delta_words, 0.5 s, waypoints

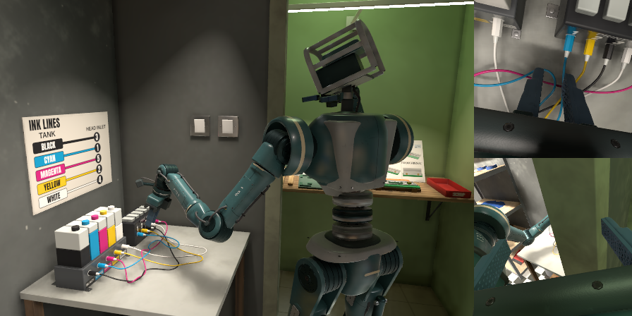R 323 6 1389, -89 14 -44, -45 0 89, 110. L -321 458 1157, -36 92 11, 23 -3 97, 24. Base. Camera 570, 0 18 98, 100 -1 0

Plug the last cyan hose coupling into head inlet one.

R up 1 L right 44 up 40 near 48 tipaway 0 B500500500
